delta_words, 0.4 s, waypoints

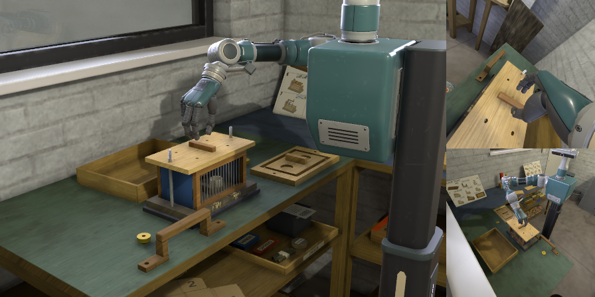R -60 434 1379, -4 100 -4, -62 -5 -79, 42, tips 15 18 124, 24 75 125, 7 76 125, -10 40 66, -22 39 60. Base. Camera 1486, 0 33 94, 100 1 0

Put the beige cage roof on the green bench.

R right 2 down 22 tipaway 0 close 10t500505500i500495500m500495500r500500499l500500500 B499500500
